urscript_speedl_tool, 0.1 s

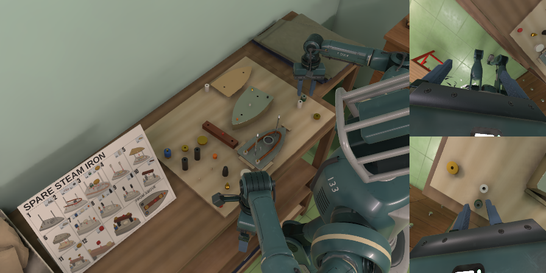R 390 1304 1218, 0 98 -20, -100 0 -1, 35. L 117 1095 543, 0 100 0, 30 0 95, 110. Base. Camera 1361, 0 79 61, 100 0 0

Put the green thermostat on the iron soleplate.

speedl(in_tool([-0.017, -0.002, 0.062, 0.00, 0.00, 0.00]), a=5) # right
rq_move(173) # right
speedl(in_tool([0.000, 0.000, 0.000, 0.00, 0.00, 0.00]), a=5) # left
rq_move(0) # left
set_base([0.000, 0.000, 0.00])
